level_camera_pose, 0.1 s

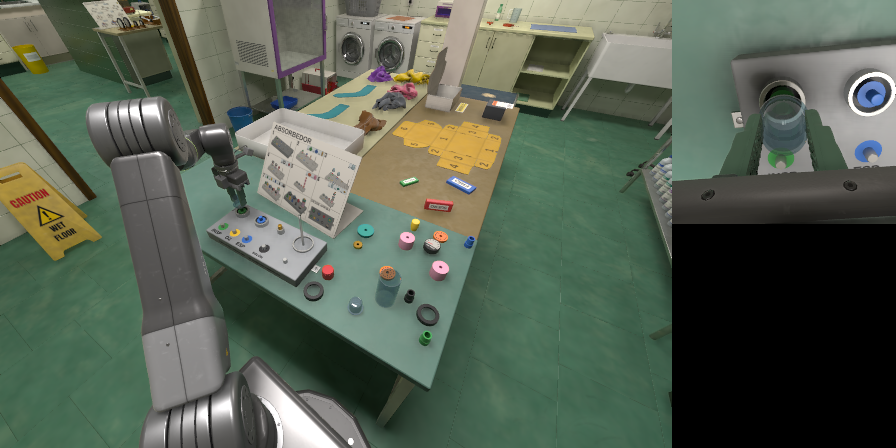R -332 590 702, 0 100 0, 85 -1 -53, 35. Base. Head -52 45. Camera 696, 0 71 70, 100 0 0
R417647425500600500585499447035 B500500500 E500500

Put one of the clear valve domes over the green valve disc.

R417648426500600500585500447029
